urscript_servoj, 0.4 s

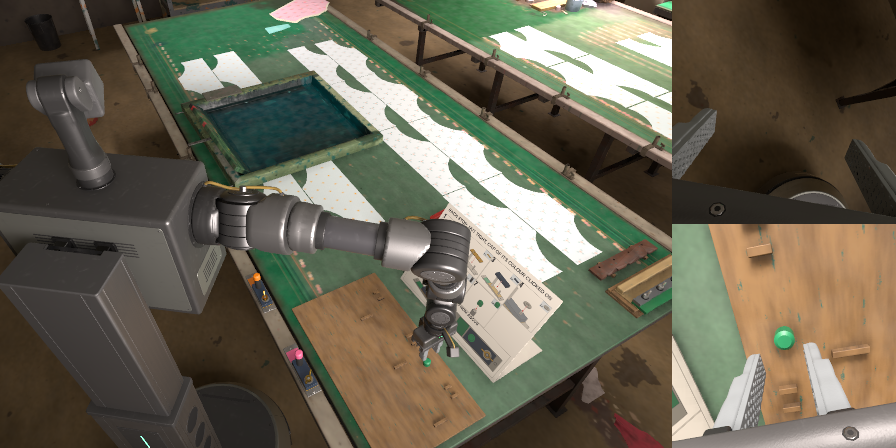R joints 62 97 -127 92 -25 1 45, 138 -684 830, 0 0 -100, -64 77 0, 34. L joints 56 79 -99 117 -17 -26 -71, 429 427 895, 50 -18 -85, 0 -98 20, 110. Torso joints 848. Base. Camera -552 -537 1960, 71 11 -70, 15 -99 -1
servoj([1.0822, 1.6866, -2.2181, 1.6072, -0.4410, 0.0232, 0.7854]) # right
rq_move(176) # right
servoj([0.9708, 1.3732, -1.7275, 2.0343, -0.3036, -0.4481, -1.2465]) # left
rq_move(0) # left
set_torso([0.848])
set_base([0.000, 0.000, 0.0000])

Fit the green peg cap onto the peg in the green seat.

servoj([1.0319, 1.5955, -2.2976, 1.5400, -0.3095, 0.0444, 0.8415]) # right
servoj([0.9714, 1.3722, -1.7272, 2.0340, -0.3051, -0.4487, -1.2455]) # left
